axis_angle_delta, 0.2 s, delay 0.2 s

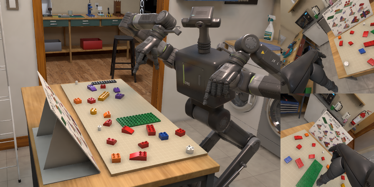R 435 36 282, 0 0 -100, 100 0 0, 72, tips 15 -12 123, 15 106 124, 6 44 74, -10 40 66, -21 39 60. L 354 366 243, 0 0 -100, -100 0 0, 72, tips 15 12 123, 15 -106 124, 6 -44 74, -10 -40 66, -21 -39 60. Base. Camera 1183 1042 642, -55 -76 -35, -82 57 4

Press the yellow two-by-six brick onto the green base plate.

right position: 0.0 0.0 0.0; gripper: 7.2; thumb: 0.0 0.0 0.0; index: 0.0 0.0 0.0; middle: 0.0 0.0 0.0; ring: 0.0 0.0 0.0; little: 0.0 0.0 0.1
left position: 1.0 0.2 -1.3; rotation: -0.86 0.00 0.51 3.1; gripper: 7.2; thumb: 0.0 0.0 0.0; index: 0.0 0.0 0.0; middle: 0.0 0.0 0.0; ring: 0.0 0.0 0.0; little: 0.0 0.0 0.1
base: 0.0 0.0 0.0
